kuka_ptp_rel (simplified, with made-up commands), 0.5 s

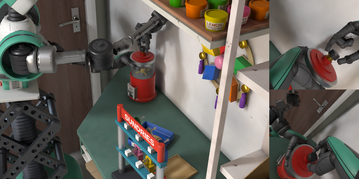R joints 95 17 -75 49 116 -90 -73, 572 -43 269, 1 1 -100, -30 95 1, 21, tips 15 22 125, 15 71 126, 6 44 74, -10 40 66, -22 39 60. L joints 31 11 -57 101 -48 -70 155, 566 -38 192, 84 -51 -16, -52 -85 0, 96, tips 14 14 122, 20 -111 120, 4 -110 125, -13 -109 121, -29 -104 103. Torso joints 280. Base. Camera 72 -1568 1147, 24 79 -57, 96 -29 0

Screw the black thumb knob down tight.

R: PTP_REL {A1 0.08, A2 8.83, A3 -2.47, A4 15.24, A5 -2.88, A6 13.13, A7 20.56}
R: GRIP(0.0)
R: SET_thumb({thumb_x 1.4, thumb_y 15.4, thumb_z -4.2})
R: SET_index({index_x 2.5, index_y -15.0, index_z -4.0})
R: SET_middle({middle_x 0.0, middle_y -0.1, middle_z -2.7})
R: SET_ring({ring_x 0.0, ring_y 0.0, ring_z -2.0})
R: SET_little({little_x 0.9, little_y 0.0, little_z -2.1})
L: PTP_REL {A1 0.02, A2 -0.10, A3 -0.07, A4 -0.04, A5 -0.08, A6 -0.07, A7 -0.04}
L: GRIP(94.6)
